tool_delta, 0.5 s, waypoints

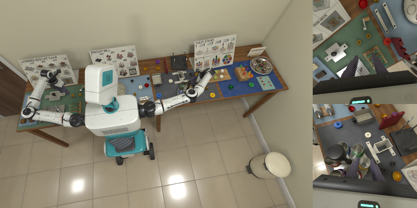R 288 1284 869, -49 85 21, 39 0 92, 40. L -811 1213 730, 0 100 0, 96 0 -28, 52. Base. Camera 2175, -1 89 45, 100 2 0

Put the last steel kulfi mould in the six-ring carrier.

R496501506499500500512 L500500500 B500500500
